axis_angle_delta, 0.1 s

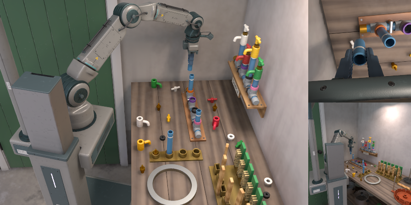R 546 -421 973, 0 0 -100, -96 -29 0, 22. Base. Camera -893 -564 1898, 75 17 -64, 23 -97 1

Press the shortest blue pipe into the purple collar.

position: -4.4 -1.1 2.3; rotation: 0.38 0.91 0.18 0.3; gripper: 0.0
base: 0.0 0.0 0.0
